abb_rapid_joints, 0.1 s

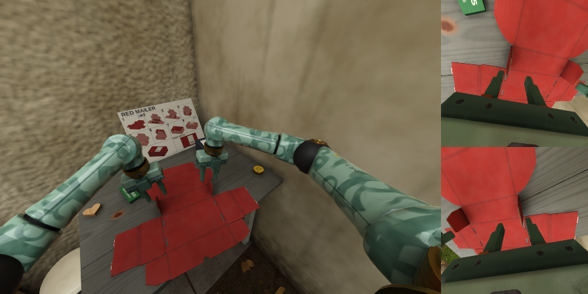R joints 85 35 -74 81 117 -106 78, 577 -181 101, 1 18 -98, -1 -98 -18, 45. L joints 77 7 -59 68 105 -121 93, 576 19 101, -1 -17 -99, 0 -99 17, 45. Torso joints 276. Base. Head -26 34. Camera 172 -38 530, 75 -36 -56, -43 -90 0
T_ROB_R: MoveAbsJ [84.6,34.6,-74.1,80.6,116.9,-105.7,77.9], vmax, fine, tool0;
T_ROB_R: g_MoveTo 45.0;
T_ROB_L: MoveAbsJ [77.2,6.8,-58.6,67.5,105.5,-121.2,92.7], vmax, fine, tool0;
T_ROB_L: g_MoveTo 45.0;
Set_torso [276.0];
Set_base [0.0,0.0,0.0];
Set_head [-25.7,33.7];

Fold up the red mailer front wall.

T_ROB_R: MoveAbsJ [82.2,33.5,-74.2,78.1,114.6,-103.7,75.4], vmax, fine, tool0;
T_ROB_L: MoveAbsJ [75.1,6.0,-58.6,64.9,102.2,-118.3,89.1], vmax, fine, tool0;
Set_torso [292.2];
Set_base [0.2,-0.1,0.0];
